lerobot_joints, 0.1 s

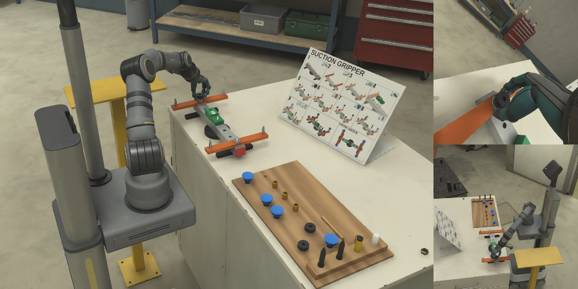R joints -79 44 -36 77 6 34 34, 426 448 982, -1 -1 -100, 94 35 -1, 33, tips 12 17 104, 20 62 105, 6 62 105. Torso joints 577. Base. Camera -215 -1050 1885, 35 74 -57, 90 -43 1
{"j1.pos": -79.2, "j2.pos": 44.4, "j3.pos": -36.2, "j4.pos": 77.3, "j5.pos": 5.7, "j6.pos": 34.2, "j7.pos": 33.8, "grip.pos": 41, "thumb_x.pos": 12.0, "thumb_y.pos": 16.7, "thumb_z.pos": 104.0, "index_x.pos": 20.5, "index_y.pos": 62.2, "index_z.pos": 105.3, "middle_x.pos": 5.6, "middle_y.pos": 62.3, "middle_z.pos": 104.9, "t1.pos": 576.9, "forward.pos": 0.0, "left.pos": 0.0, "turn_left.pos": 0.0}

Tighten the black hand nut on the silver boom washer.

{"j1.pos": -52.6, "j2.pos": 37.0, "j3.pos": -5.6, "j4.pos": 80.9, "j5.pos": 12.9, "j6.pos": 26.2, "j7.pos": -13.6, "grip.pos": 43, "thumb_x.pos": 12.1, "thumb_y.pos": 16.9, "thumb_z.pos": 104.2, "index_x.pos": 20.5, "index_y.pos": 62.5, "index_z.pos": 105.3, "middle_x.pos": 5.6, "middle_y.pos": 62.8, "middle_z.pos": 104.9, "t1.pos": 576.8, "forward.pos": 0.0, "left.pos": 0.1, "turn_left.pos": 0.0}
